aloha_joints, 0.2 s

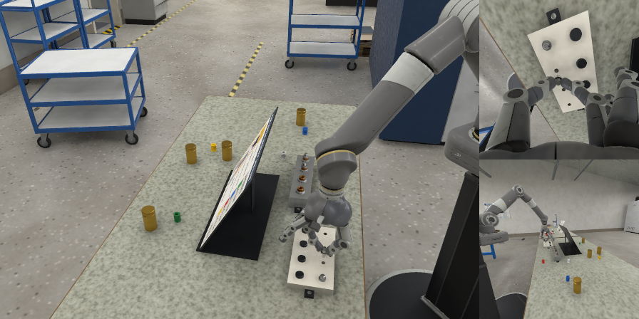R joints -5 42 -11 99 -1 46 38, 626 -35 71, 0 0 -100, 47 -88 0, 7, tips 0 -18 175, 30 106 171, 0 12 178, -30 106 171. Torso joints 857. Base. Camera 1185 576 854, -39 -75 -54, -88 47 -2
[-0.081, 0.733, -0.187, 1.731, -0.015, 0.806, 0.658, 0.04, 0.000, -0.018, 0.175, 0.030, 0.106, 0.171, 0.000, 0.012, 0.178, -0.030, 0.106, 0.171, 0.857, 0.000, 0.000, 0.000]

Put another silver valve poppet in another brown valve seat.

[-0.024, 0.691, -0.190, 1.778, -0.019, 0.802, 0.598, 0.00, 0.000, -0.010, 0.173, 0.030, 0.098, 0.175, 0.000, 0.001, 0.173, -0.030, 0.098, 0.175, 0.857, 0.000, 0.000, 0.000]
